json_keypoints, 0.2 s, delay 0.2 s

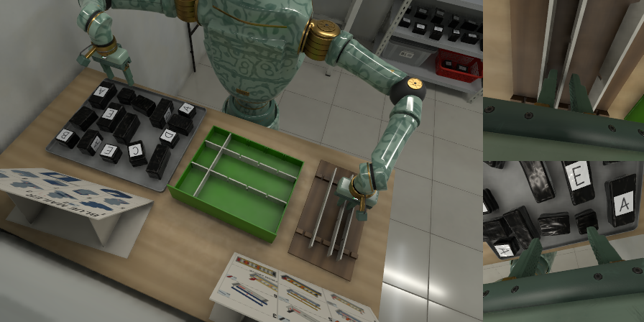R 421 -358 181, 0 0 -100, 0 -100 0, 70. L 504 497 44, -1 1 -100, -5 -100 -1, 20. Base. Camera 937 265 880, -47 -15 -87, -37 93 4
{"right": {"points": [420.7, -358.5, 300.8, 421.2, -313.4, 180.8, 421.4, -403.4, 180.7]}, "left": {"points": [505.7, 495.5, 164.2, 503.3, 476.5, 44.1, 505.4, 516.6, 44.4]}, "base": [0.0, 0.0, 0.000]}

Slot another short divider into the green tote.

{"right": {"points": [420.7, -358.7, 300.8, 421.1, -313.5, 180.8, 421.4, -403.5, 180.7]}, "left": {"points": [505.6, 495.5, 160.5, 503.9, 486.7, 40.4, 504.8, 506.7, 40.6]}}
